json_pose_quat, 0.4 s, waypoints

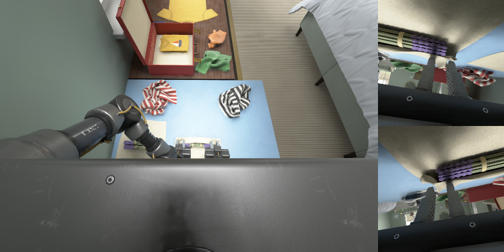R 354 -133 844, 81 -3 -59, 4 100 1, 20. L 361 43 843, 81 -4 -59, 5 100 0, 20. Base. Head 0 66. Camera 109 0 1618, 41 0 -91, 0 -100 0
{"right": {"position": [0.354, -0.133, 0.844], "rotation": [0.455, 0.019, 0.891, -0.007], "gripper": 0.020}, "left": {"position": [0.361, 0.043, 0.843], "rotation": [0.453, 0.021, 0.891, -0.010], "gripper": 0.020}, "base": [0.000, 0.000, 0.000], "head": [-0.002, 1.153]}

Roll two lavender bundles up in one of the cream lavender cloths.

{"right": {"position": [0.346, -0.140, 0.851]}, "left": {"position": [0.354, 0.051, 0.850]}, "base": [0.000, 0.000, 0.001]}
